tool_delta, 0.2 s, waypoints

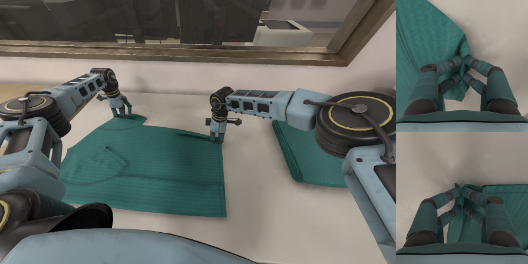R 84 494 375, 0 100 0, -6 0 -100, 0, tips 19 -9 129, 19 6 127, -19 8 129, -19 -7 128. L -391 495 527, 0 100 0, 6 0 100, 0, tips 19 10 129, 19 -6 127, -19 -7 128, -19 8 128. Base. Head 15 50. Camera 509, 0 77 64, 100 0 0

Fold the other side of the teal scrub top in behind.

R500500500500500500500t500527482i500464470m500462468r500537469 L500500498500500500500t500472482i500535470m500537468r500463469 B500500500 E499500
